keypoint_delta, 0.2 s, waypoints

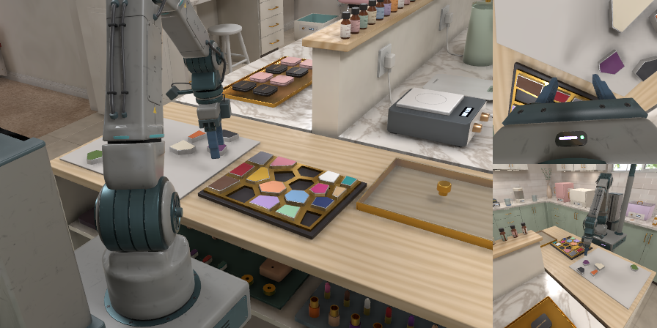R -101 549 1118, 7 100 -3, 7 3 100, 68. Camera 609, -3 47 88, 100 5 0

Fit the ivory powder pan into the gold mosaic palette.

R463501540501501498488499508
